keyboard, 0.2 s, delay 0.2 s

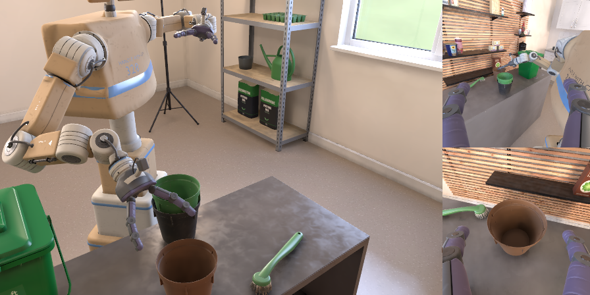R -124 497 606, 63 54 -56, -66 0 -75, 126, tips 0 -74 146, 0 74 146. L -95 229 1350, -17 7 -98, -98 -13 16, 126, tips 0 75 146, 0 -74 147. Camera 667, 0 45 89, 100 1 0

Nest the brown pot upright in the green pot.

R> d5 f7 s4
